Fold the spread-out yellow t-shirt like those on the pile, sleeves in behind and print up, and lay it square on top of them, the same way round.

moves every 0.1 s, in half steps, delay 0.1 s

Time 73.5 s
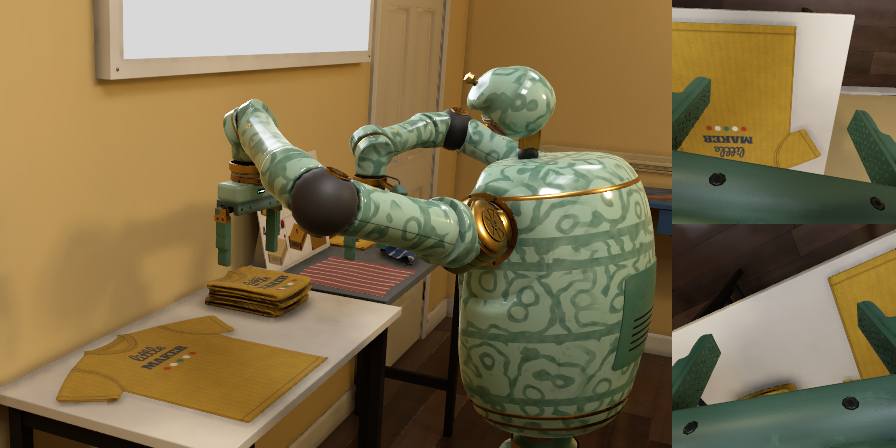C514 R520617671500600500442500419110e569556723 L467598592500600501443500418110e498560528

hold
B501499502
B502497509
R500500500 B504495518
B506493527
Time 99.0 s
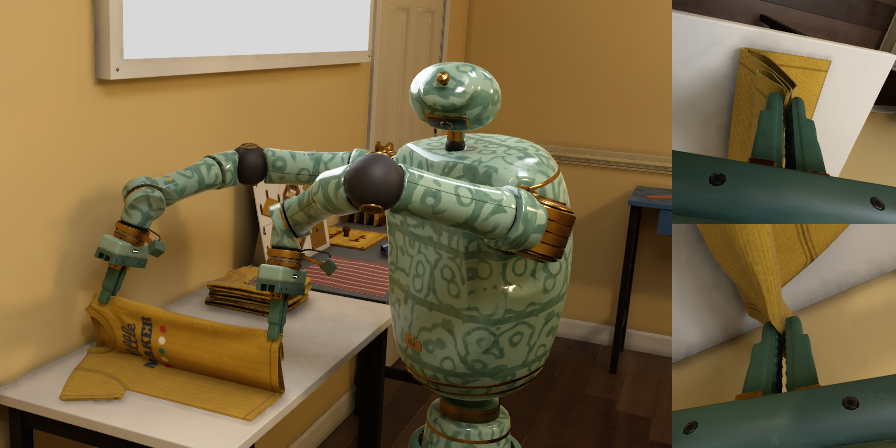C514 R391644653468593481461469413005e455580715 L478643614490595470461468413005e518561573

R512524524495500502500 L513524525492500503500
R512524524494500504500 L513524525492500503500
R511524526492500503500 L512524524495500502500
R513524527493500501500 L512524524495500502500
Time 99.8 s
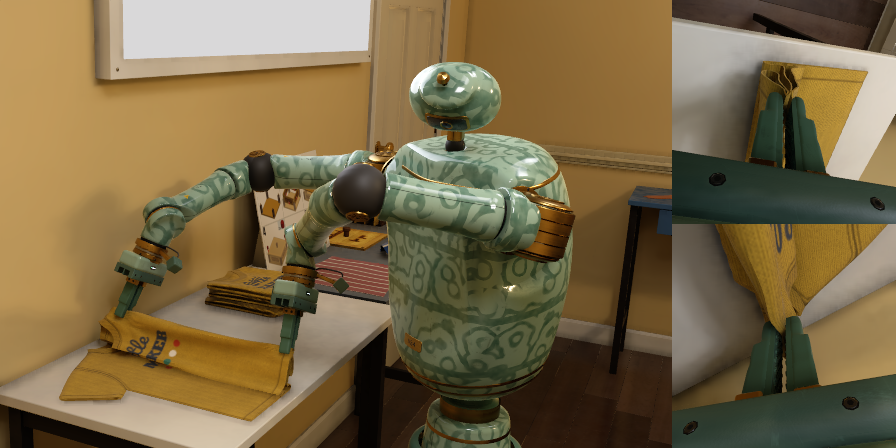C514 R395654664465590473462460416005e460587731 L483654624487592462462460416005e513568586

R511522526496500500500 L512524524497502503500e493540517
R513522527497500501500 L513522525e494540519
R513520525497500503500 L511520526497500503500e496544514
R512520524 L512520524e497546518
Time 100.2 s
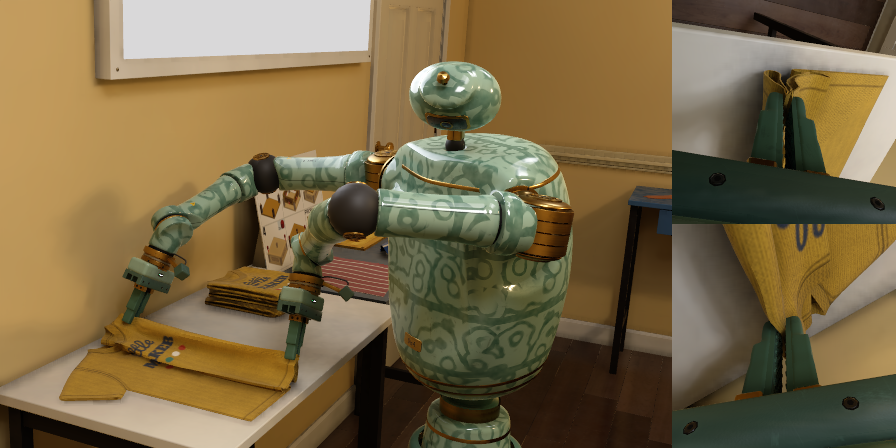C514 R398660670464588470463457418005e463589737 L485660630486590459463457418004e512576590

R510518524497500501500 L512520524497500501500e499542519
R510516524 L512518524497500501500e500542515
R512516522498500499500 L512516524e501540513
R511512522 L511512522e502532516
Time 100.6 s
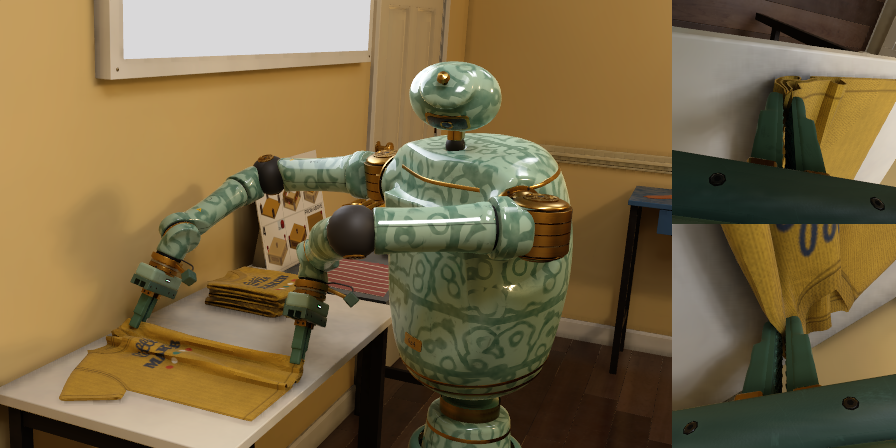C514 R400665675463588469463455419005e465591742 L488664636485589458463455419004e511586593

R511510522 L511510522e502526516
R511508522499500502500 L511508522e503528514
R512506518 L507506520499500502500e504532510
R510504517 L508506518e507536509
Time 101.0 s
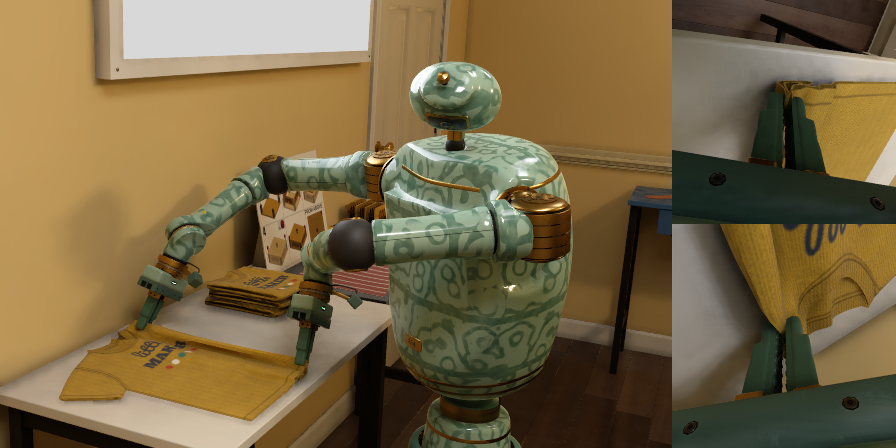C514 R403667680463587468463454419005e468591746 L490666641485589457463455419004e512593596

R509504515 L508504516e508538508
R505502509 L504502510e505524504
hold
hold
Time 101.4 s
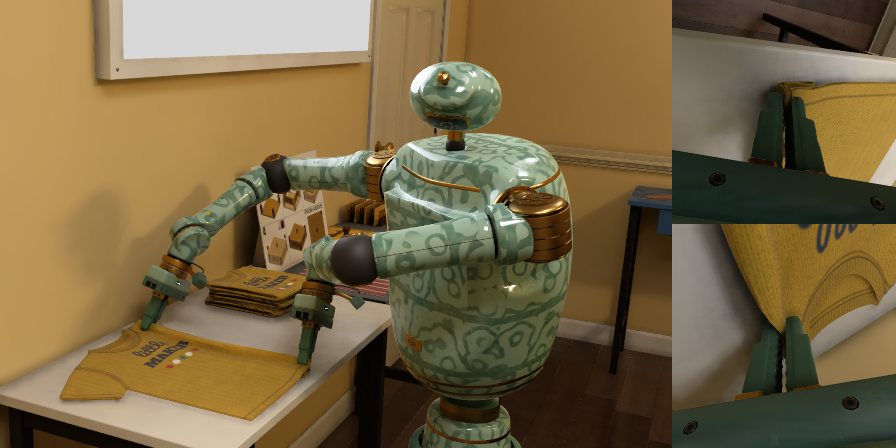C514 R404668682463587468463454419005e469591748 L491667643484589457464454419004e513600598

hold
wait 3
R501496498500500500509 L502496496500500500510
R500494496500500500517 L500494496500500500518
R498494495 L498496495
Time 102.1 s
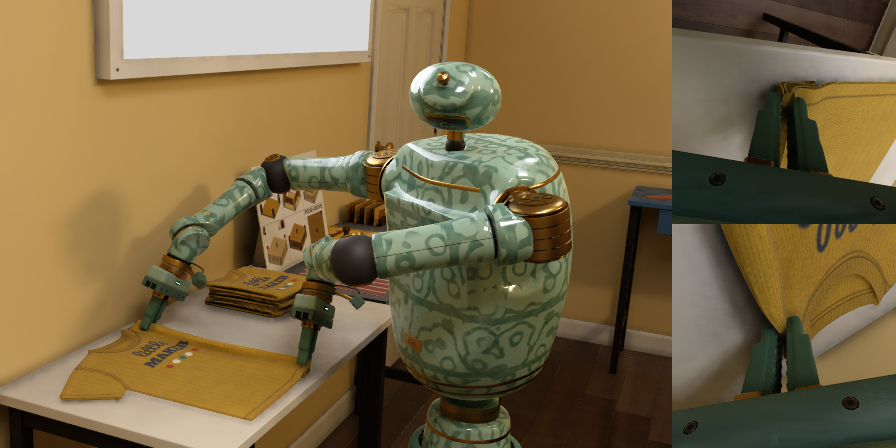C514 R404668682463587468463455419014e469591748 L491667643484589457464455419015e513599598

R498496495 L498496495
R501494498503500499500 L501494498501500498500
R503492503505500498500 L503492503503500497500
R505488509509500495500 L505490509510500496500
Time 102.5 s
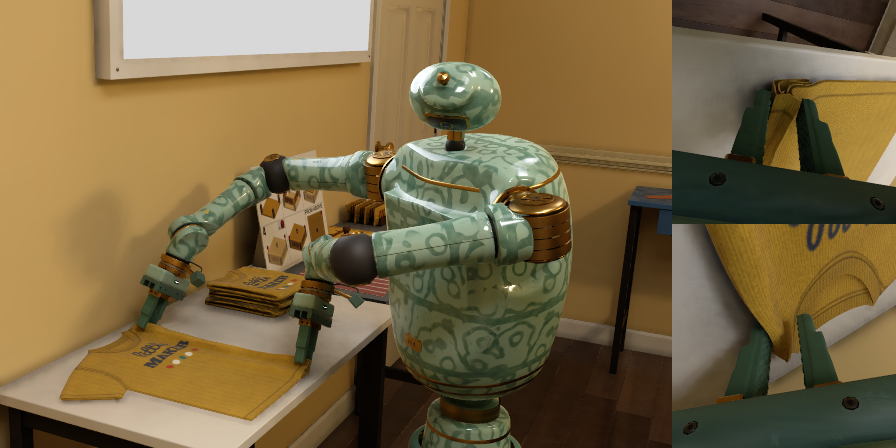C514 R404667681463588469463455419022e469591747 L490666642485589457463455419022e513599597

R507486514514500493504 L506486511515500495503
R508482516518500492500 L507482514518500492500
R506478516520500493510 L508480516519500491507
R505476513521500491500 L508478516519500491500
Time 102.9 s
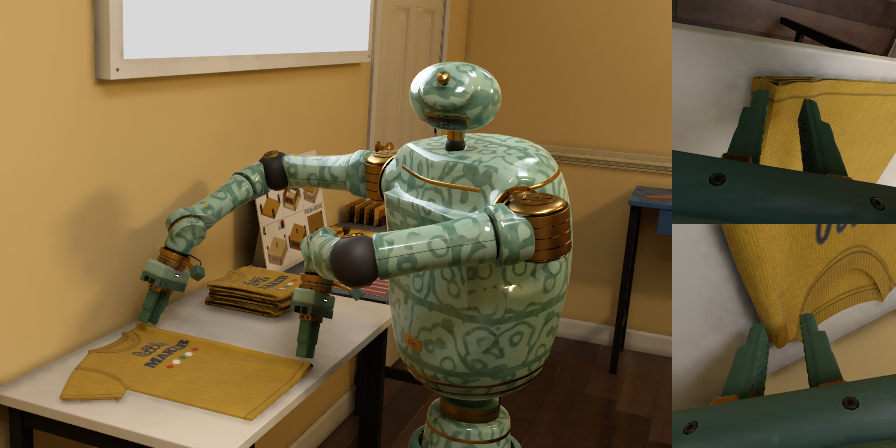C514 R405664684467592477461465415026e468588747 L491663645489594467462465414025e513599593

R506476511522500489510 L505476513521500491510
R503474508521500491500 L504474506519500491500
R502472501518500492508 L503474499516500492508
R499474493516500494500 L499476493516500494500e507510466
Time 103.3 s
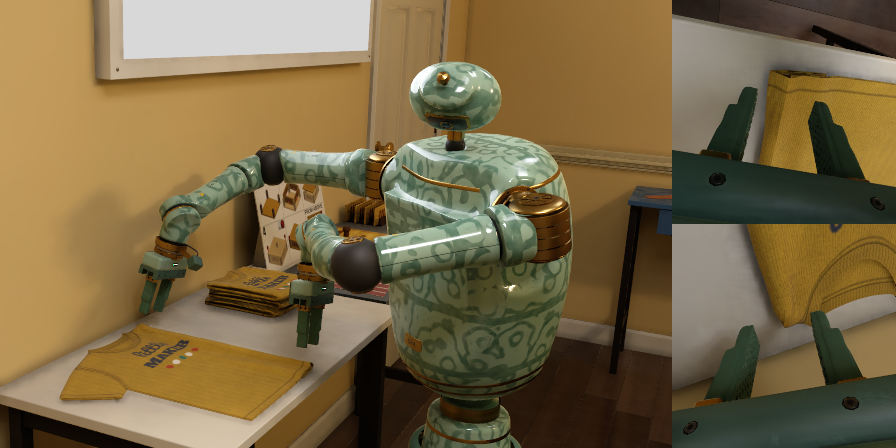C514 R406658686474596492460482410042e465585743 L493658647496598482460481410042e513599587

R495478485516500494505 L495480487516500494504
R491484479516500494500 L493486480516500494500
R490488476513500495500 L490490476513500495500
R492494477510500496500 L490494476509500495500
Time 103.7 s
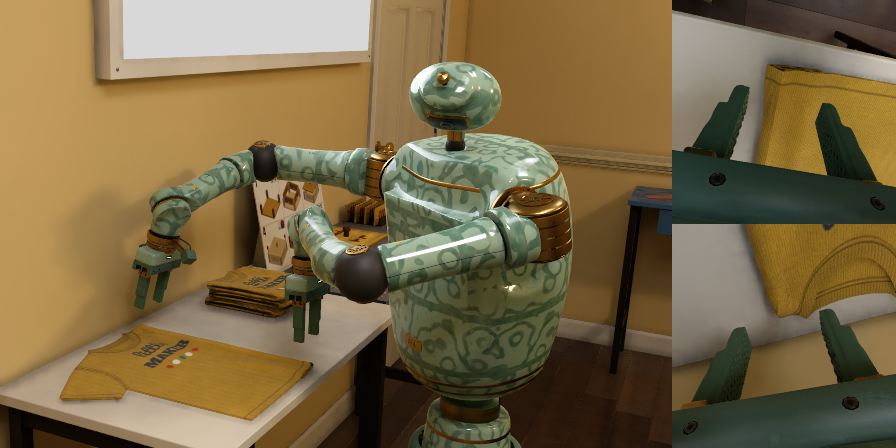C514 R405654684479598503459494409055e461581735 L491654645501600494459495409054e515601579

R494498482 L494498482505500498500
L497498492
hold
hold
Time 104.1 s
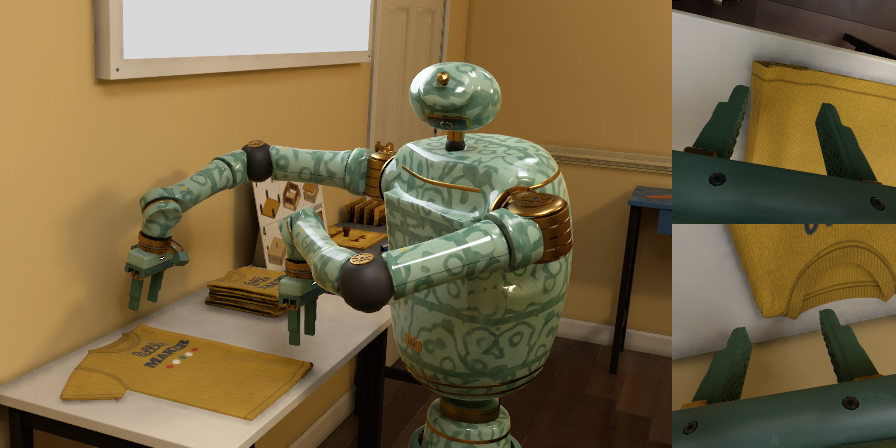C514 R403653680481598508459500409055e459581728 L490653641503600499459500409054e517602575

hold
R501500498
B502502500
B506505500
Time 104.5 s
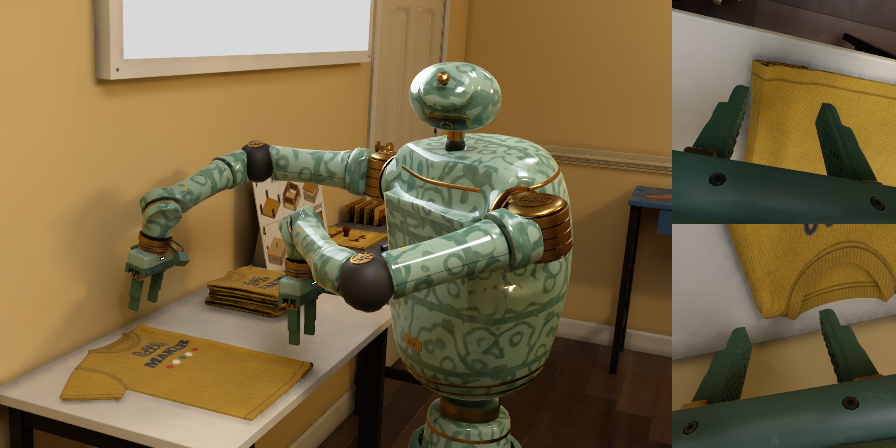C514 R403653680481598508459499409055e459581728 L490653641503600498459500409054e517602575

L501500498 B511508500
B515511500
B518513500
B520515500
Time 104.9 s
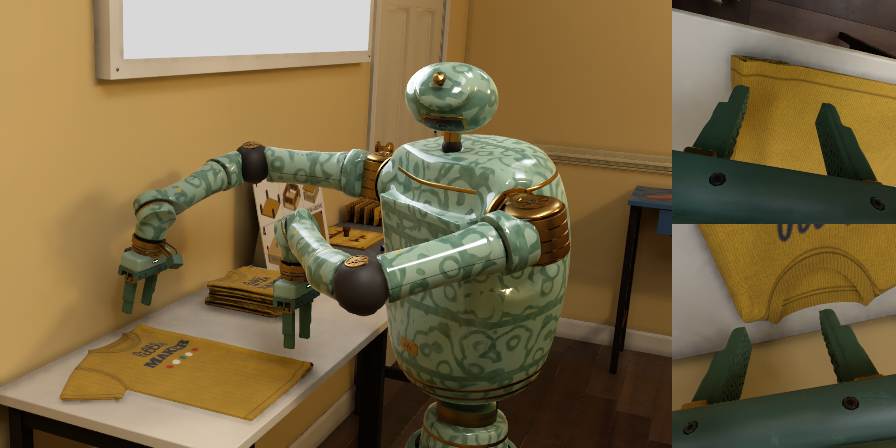C514 R400653674481598508459499409055e456581723 L487653635503600498459500409054e515602570

B521516499
B521517499
B521516500
B520515500
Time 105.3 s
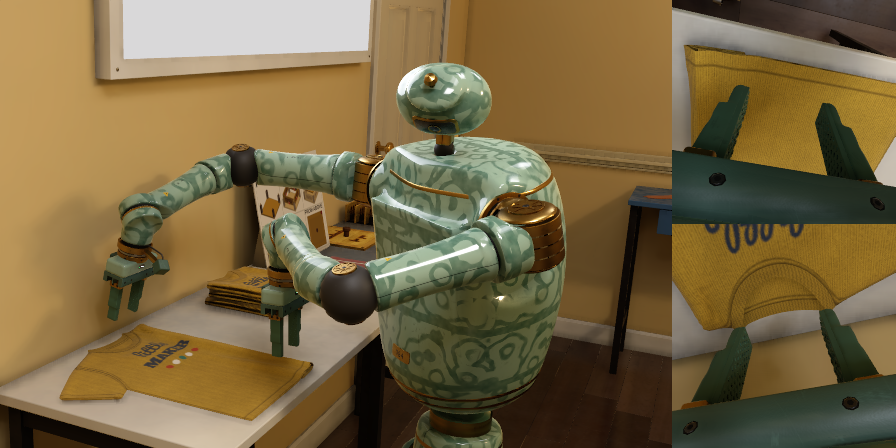C514 R395653663481598508459499409055e452581713 L482653624503600498459500409054e510602560

B518513500
B514511500
B510508500
B505504500
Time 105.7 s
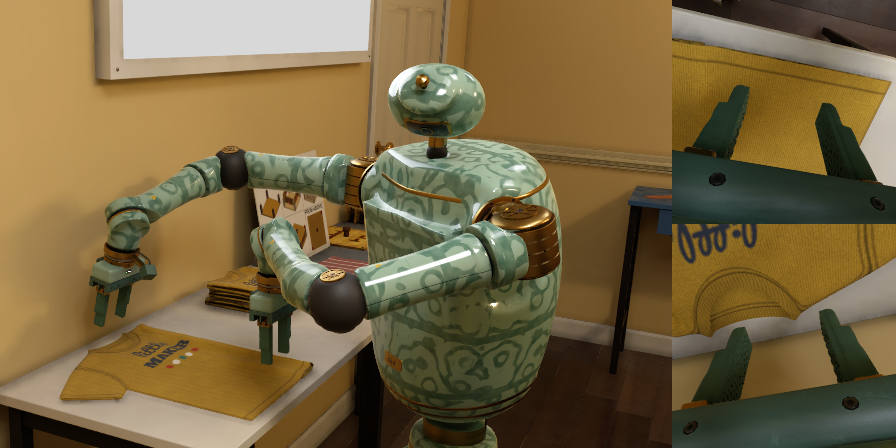C514 R391653655481598508459500409055e447581704 L478653616503600499459500409054e506602551

hold
R501498503
hold
hold
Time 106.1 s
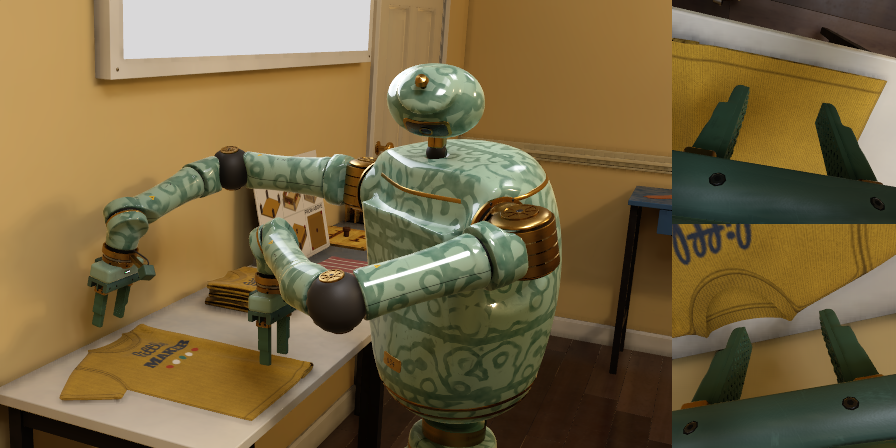C514 R391653654481598508459499409055e447581703 L478653615503600498459500409054e505602549

R500500496 L500500496
R499502491 L499502493
R495506485 L497506486
R493510480 L495512481
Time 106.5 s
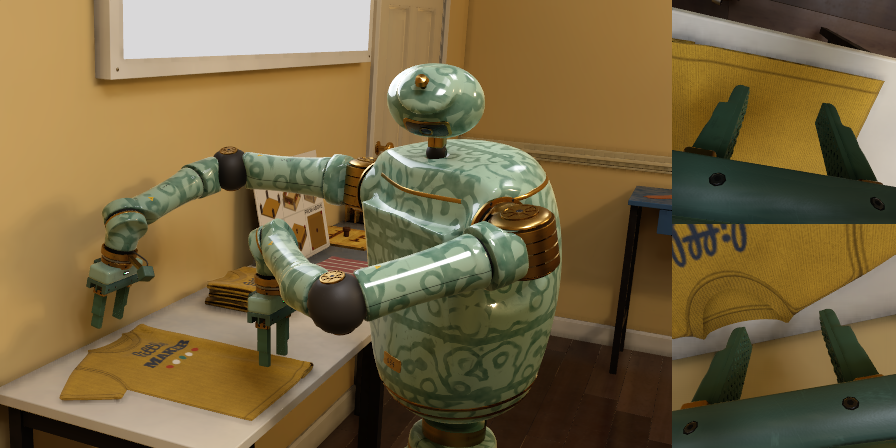C514 R391654653481598508459499409055e446581702 L477653614503600498459500409054e505602548

R495514476 L496516479
R495518476 L496520479
R494522478 L495524481
R494526482 L494528482
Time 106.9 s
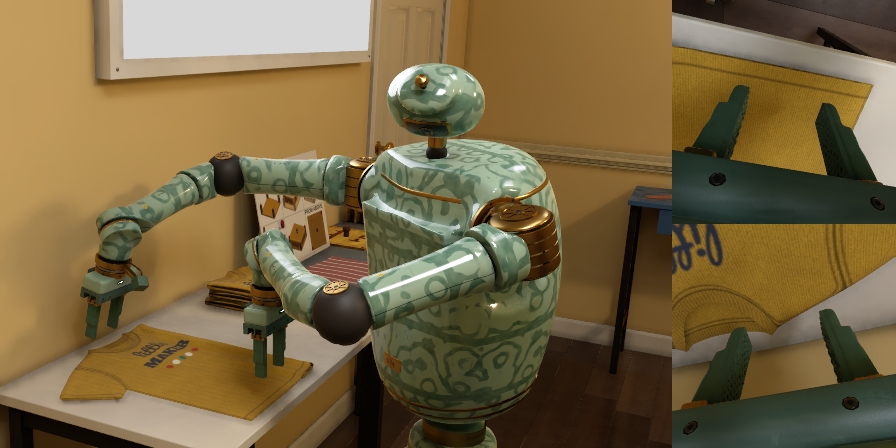C514 R389658648481598508459500409055e445583696 L476657609503600499459500409054e507605545

R495530485 L497530486
R496532488 L498530488
R499530493 L499530493
R500528496 L499528497
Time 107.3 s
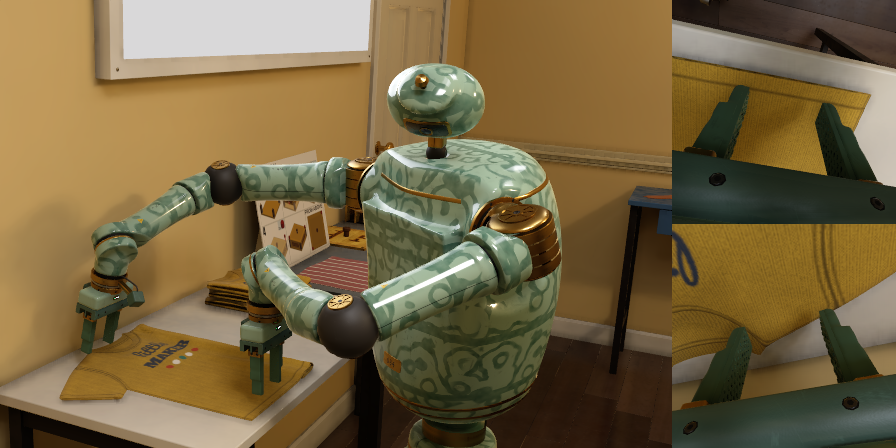C514 R388665645481598508459500409055e444587691 L475664606503600498459500409054e509610544

R501520498 L501520498
R500514500 L500512500
R500510500 L502510501
R503508499 L502508501e506514502
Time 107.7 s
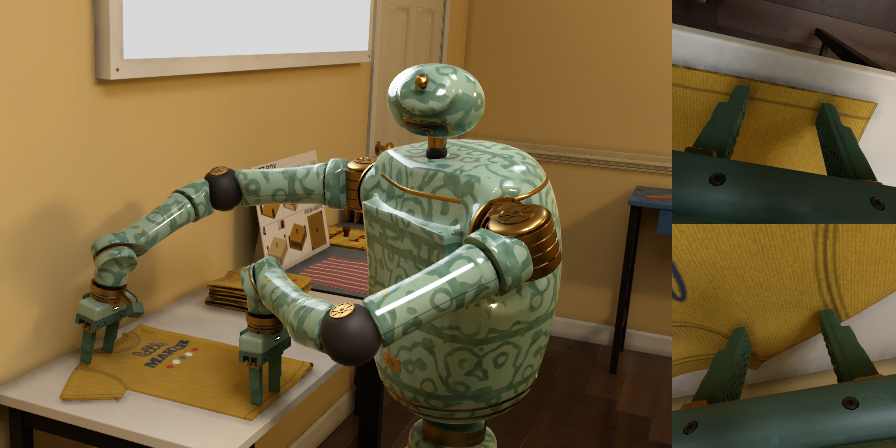C514 R388669644481598508459499409055e444590690 L475669606503600498459500409054e511613544

R502506501 L502506501
R502504501 L502504501
R500504500 L500504500
R500504500 L500504500
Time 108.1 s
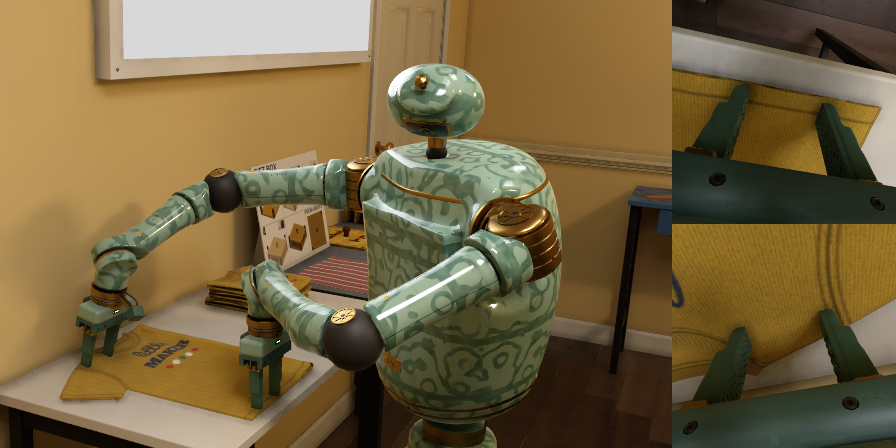C514 R388670644481598508459499409055e444591689 L475670606503600498459500409054e511615545

hold
hold
hold
R502502505500500500492 L504504506500500500493
R505502509500500500490 L504504510500500500490
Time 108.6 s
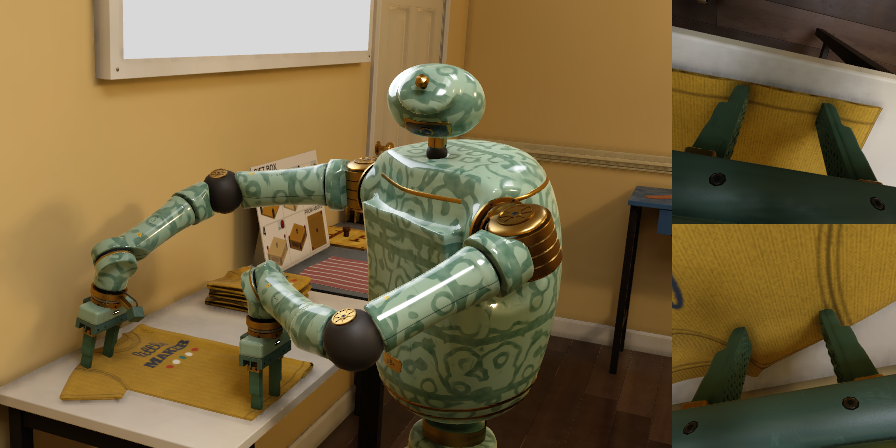C514 R388671645481598508459500409055e444591689 L475670606503600499459500409051e511615545

R506502511500500500495 L505502509
R504502510500500500490 L506502507500500500492
R503502508 L505504509
R502502505498500499497 L503502508500500500496
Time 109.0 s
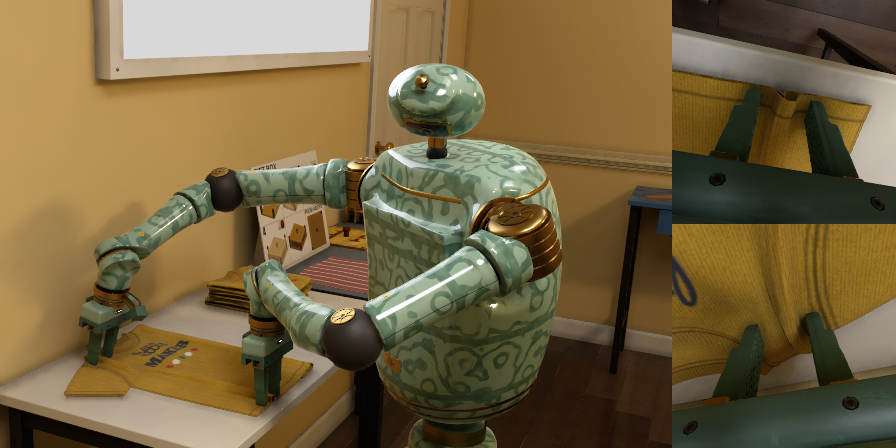C514 R389671646481598508459500409035e444591691 L476670608503600499459500409036e511615546

R503502508 L504502506
R503502508500500500493 L504504506500500500493
R503502508 L505502509
R503502508500500500496 L503502508498500499496
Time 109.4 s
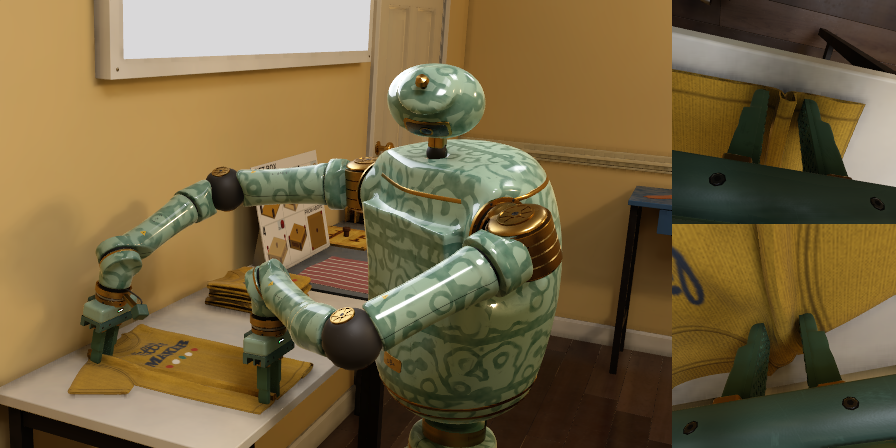C514 R389671647481598508459499409025e445590693 L476670609502600499459500409025e511616546

R503502508 L503504508
R501502507500500500493 L504502506500500500493
R503502508 L504502506
R504502506500500500496 L504504506500500500495
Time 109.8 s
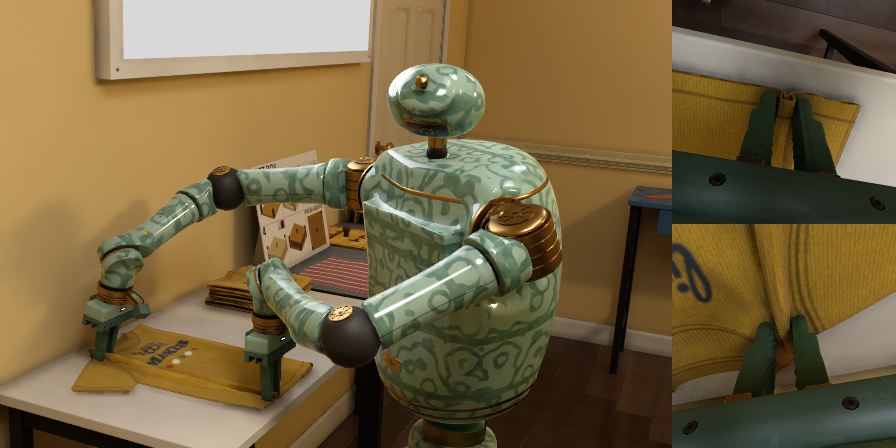C514 R390671649481598508459499409014e445590694 L477670610503600498459500409015e510615547

R503502508 L506504507
L504502506
R502502505
hold
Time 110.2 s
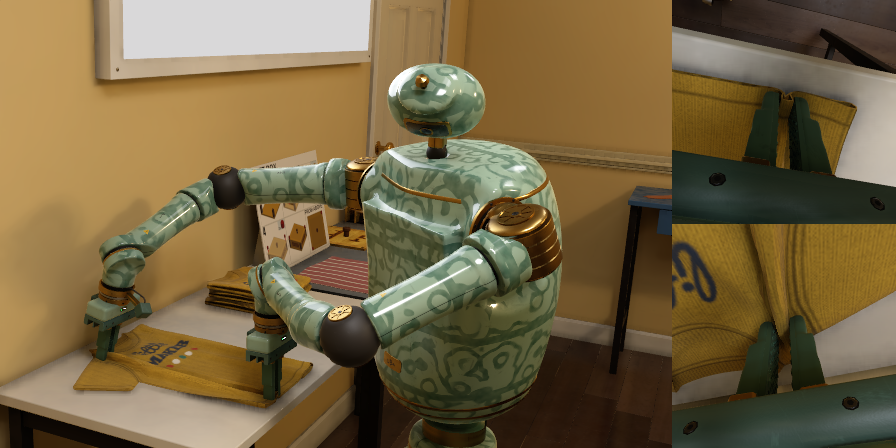C514 R390671650481598508459499409011e445590695 L477670611502600498458499409010e510615548

hold
R501502503500500500496 L502504501500500500497
hold
hold
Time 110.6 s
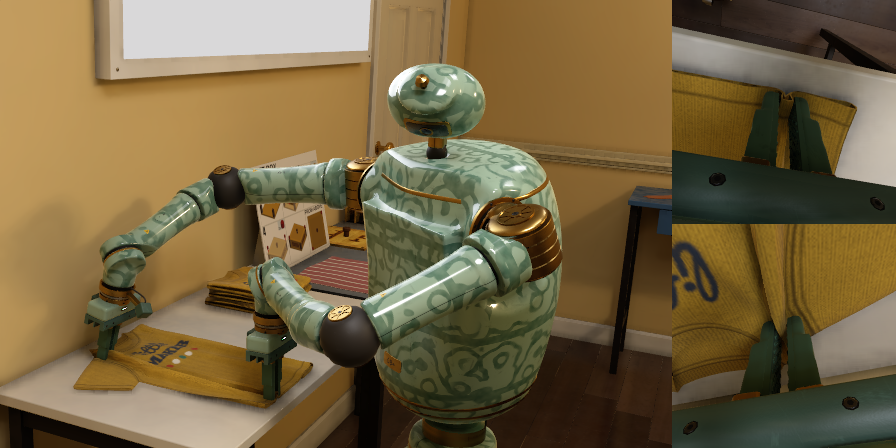C514 R390671650481598508459499409006e445590696 L477670611502600498458499409007e510615548

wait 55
R500496500 L502498501
R501490503 L504492502501500498500
R501484503 L503486503
R501480503503500499500 L501482503
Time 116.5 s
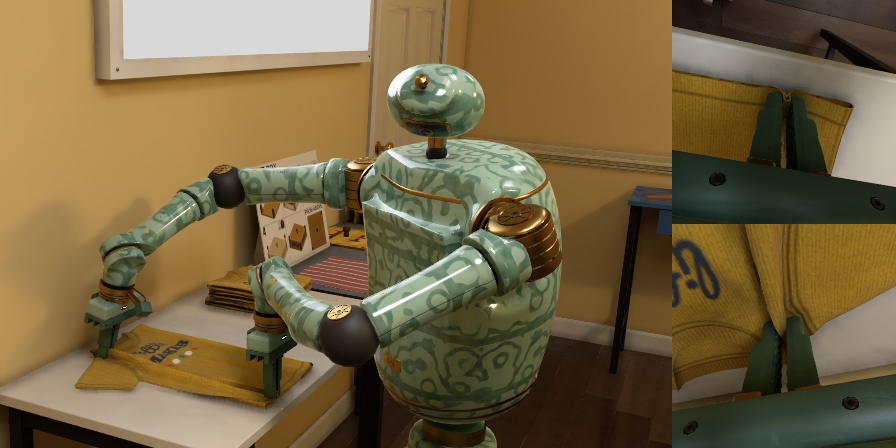C514 R390670650481598508459499409006e445590696 L477670612503600499458500409006e510615548

R501476503 L503478503502500501500
R503474503503500499500 L503474503503500499500
R503470508 L504470506
R502466510503500499500 L505466509503500499500
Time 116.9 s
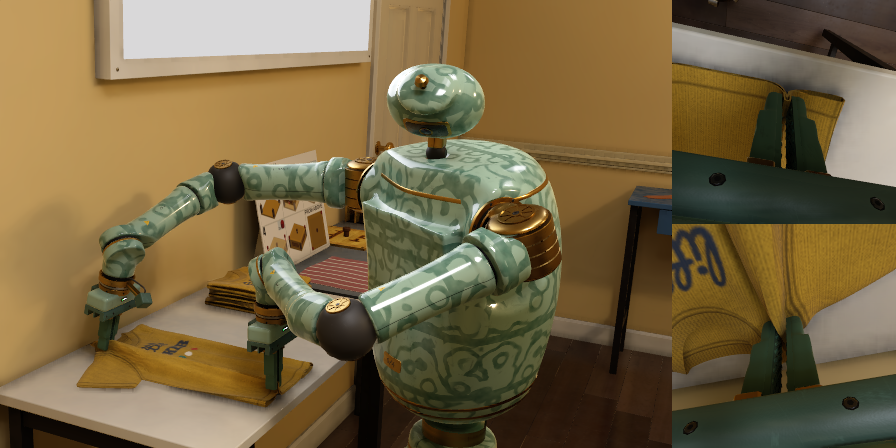C514 R391665651482598509459501409006e445587697 L478665612503600500458501409006e509612547

R505464513 L506464511
R505462513504500500500 L508462512503500497500e493482501
R506460516505500498500 L509460515503500497500
R509460521 L510460517503500499500
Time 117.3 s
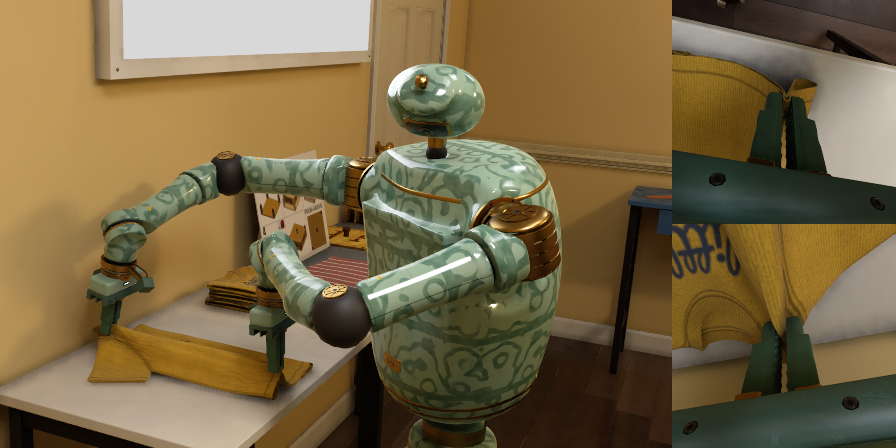C514 R391658653482598511459503409006e446582700 L479657615504600502458503409006e507607547

R510460524503500499500 L511460522505500498500
R512460524505500498500 L512460524
R513460527 L513462525503500499500
R512462529505500498500 L515464528503500497500
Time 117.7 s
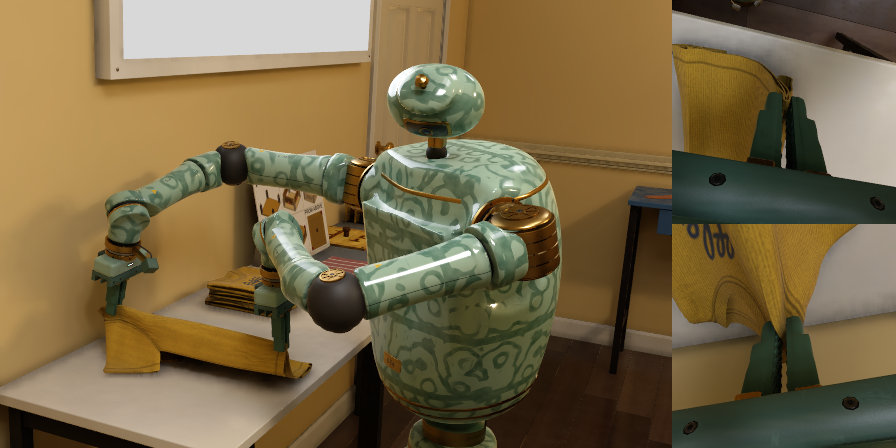C514 R394649658484598514459506409006e447578704 L481648619506600505458507409006e504601549

R515464532 L515464532505500498500
R515466532505500498500 L515466532e492484520
R516468535 L517468533503500497500
R515470537504500500500 L518472536503500497500
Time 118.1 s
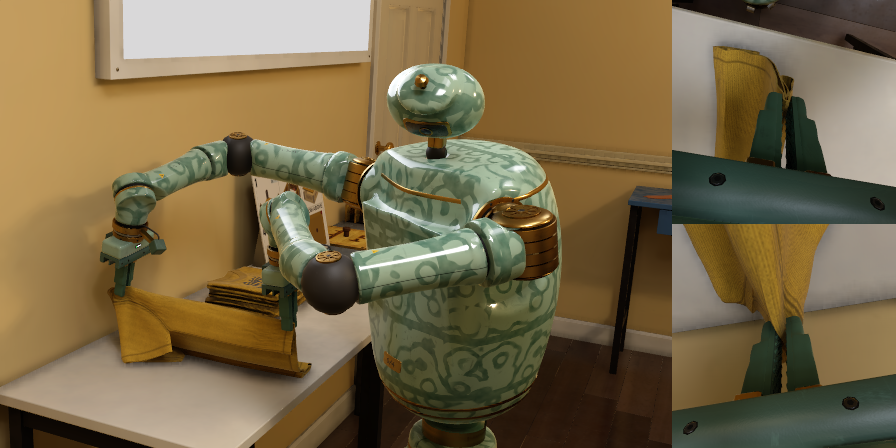C514 R397641665485597517459509409006e450573710 L484640626507600507458509410006e502596553

R515474537505502498500 L515476537504500500500
R516478535 L518478536505500498500
R516480535505500498500 L516480535
R516482535 L516482535503500499500
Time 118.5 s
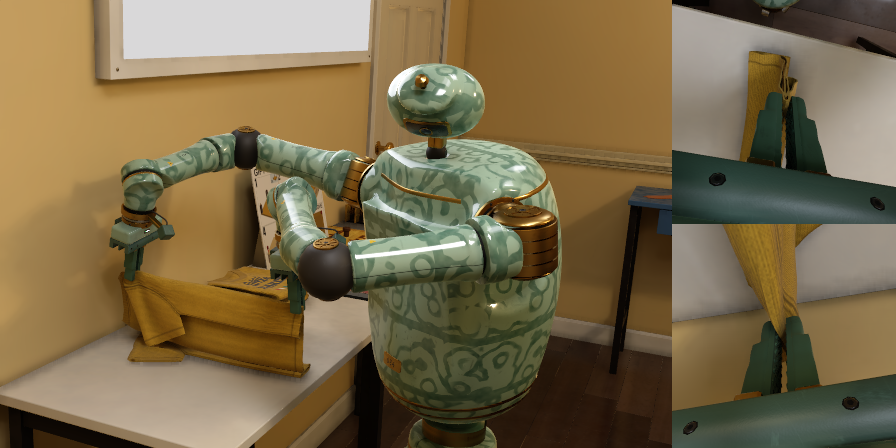C514 R400635672486597519459512410006e454571716 L488635634509599511459513410006e501592558

R516486535503500499500 L517486533503500499500
R515488532503500499500 L514490530503500499500
R513490527503500499500 L513492527503500499500
R512494524503500499500 L512492522503500499500e499506517
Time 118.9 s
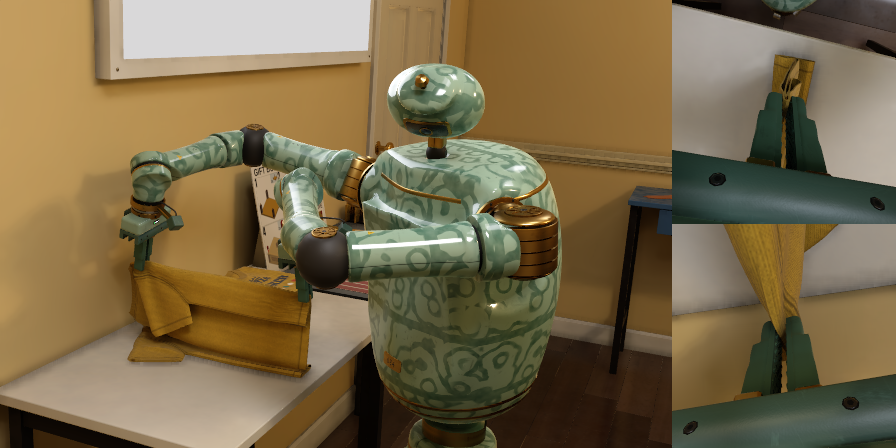C514 R403632680487597521459514410006e457570722 L491632641509599512459515410006e500589564

R509494521503500499500 L511494520503500499500e500508515
R506496516503500499500 L508496516
R506498511 L506498511
R503498508 L504500506
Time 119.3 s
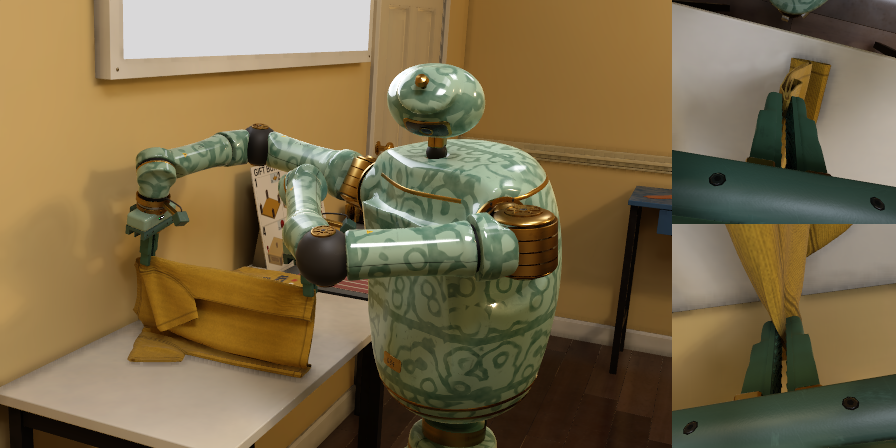C514 R405631684488597523460516410006e460571725 L493631645510599514459517410006e500590567

L503498503502500501500
L502498501
R503498499502500501500
hold
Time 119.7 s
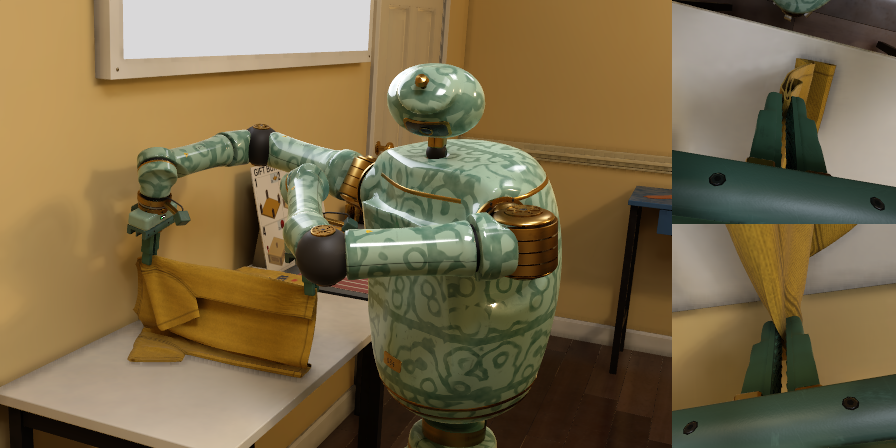C514 R406631685488597523460516410006e460571726 L494630646510598514459517410006e500590568

hold
hold
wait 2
R498504495 L500504496501500498500
R495510491503500499500 L498510490503500499500
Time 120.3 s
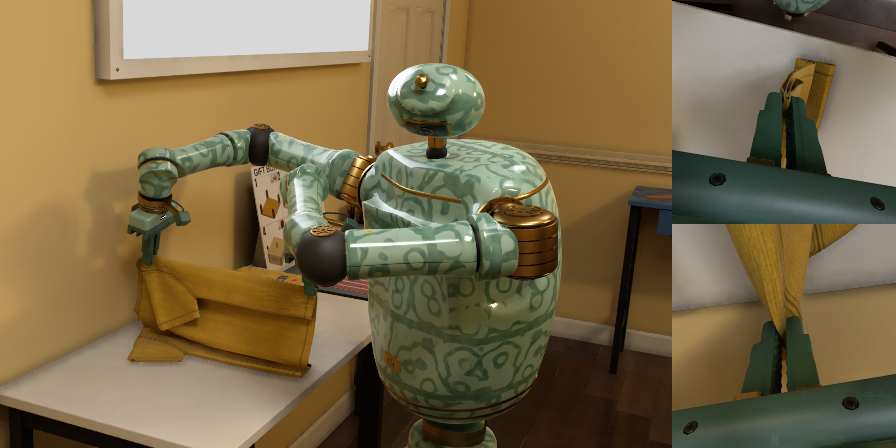C514 R406631685488596524460517410006e460571726 L494631646510598514459517410006e500590568

R496512490503500497500 L496512488503500499500
R496512488503500497500 L496514488503500497500
R495514485504500500500 L496516488505500498500
R495516485504500500500 L495516485505500498500
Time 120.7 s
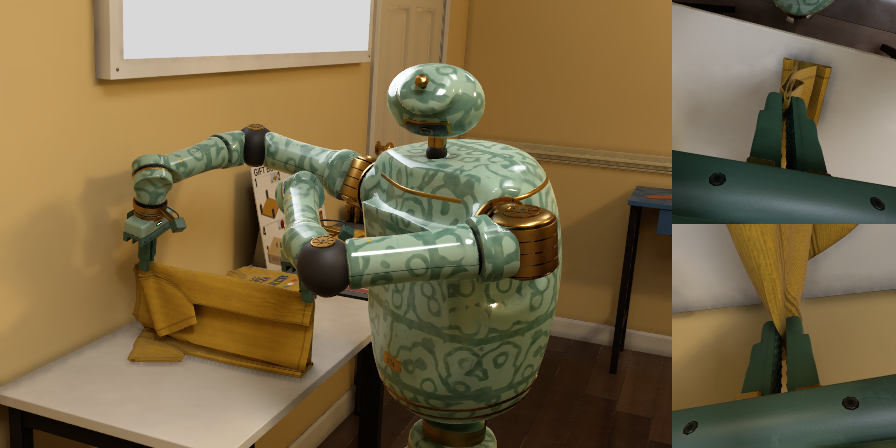C514 R405634683489596526460520411006e458571722 L493634644512598517459520411006e500593565

R495516485505500498500 L494516484505500498500
R494518484505500498500 L494518484505500498500
R494520484505500498500 L495520485505500498500
R494520482505500498500 L494520484505500498500
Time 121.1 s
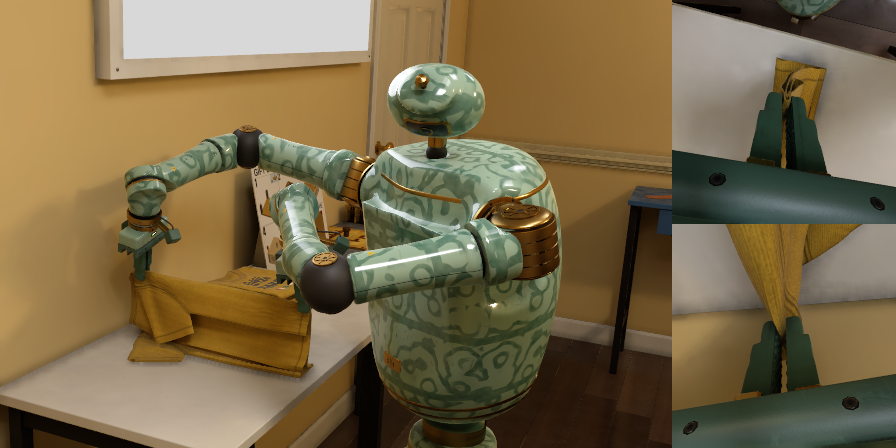C514 R403638679491595530460524412006e454571717 L491638640513597521460525412006e502599560

R494522482508500497500 L494522482506500496500
R492522482508500497500 L494522482508500497500
R492524482508500497500 L494524482508500497500e517538481
R494524482508500497500 L494524482508500497500
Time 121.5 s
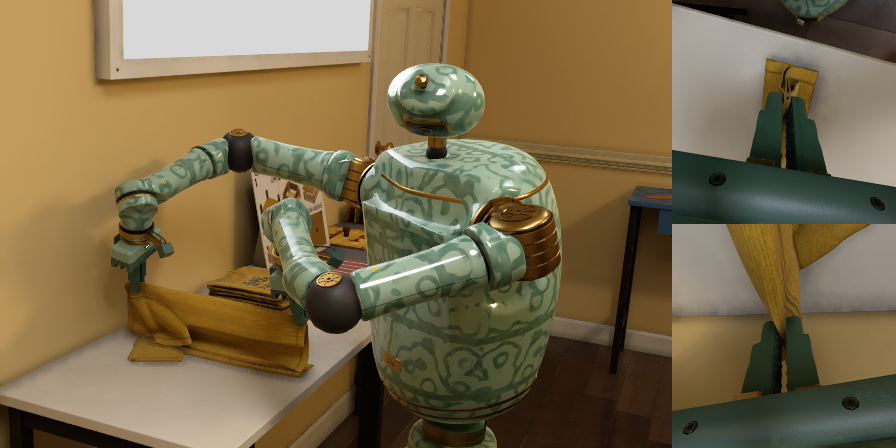C514 R401643675493593535461530413006e450572710 L489643636515595526460530413006e504605555

R494524482508500497500 L492526482508500497500
R493524480507500499500 L494526482508500497500
R491524479505500498500 L494524482506500496500
R493524480505498498500 L493524480505500498495
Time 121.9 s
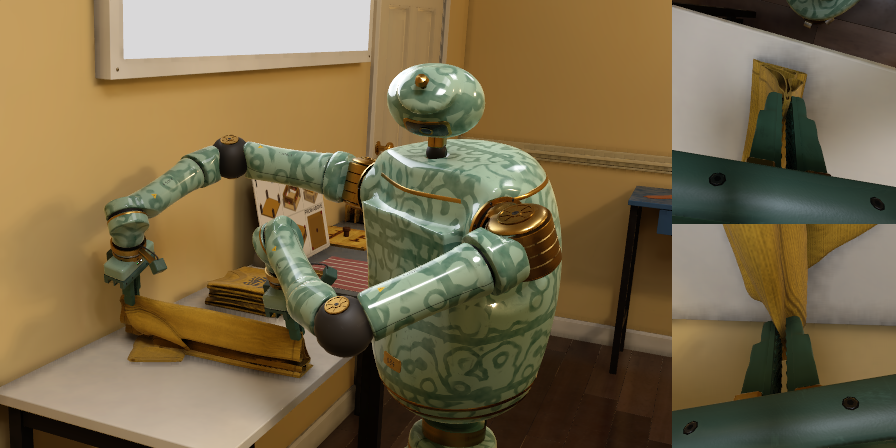C514 R400649671496591541461536415006e447574701 L488649632518593532461537415006e508613551

R491524479505498498500 L491524479505500498500
R491524479504500500500 L491524479505500498500
R492522477503500499500 L491524479
R492522477503500499500 L491522479503500499500
